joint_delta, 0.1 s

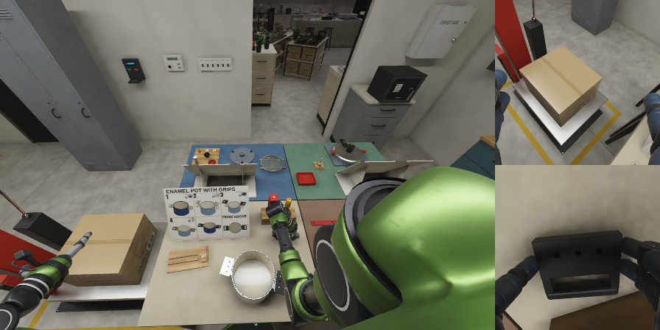R joints 24 -3 86 -37 -99 -68, 355 -412 903, 0 0 -100, 72 69 1, 75, tips 0 -45 145, 12 47 147, -12 47 147. L joints 31 -1 129 53 -84 68, 562 366 1265, 82 22 -53, 25 -97 0, 126, tips 0 75 145, 12 -74 147, -12 -74 147. Torso joints 839. Base. Camera 104 -41 1848, 61 -35 -71, -50 -87 0

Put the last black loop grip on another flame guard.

R476474593491461449485t500517498i500485499m500485499 L501500500501500500500 B500500500
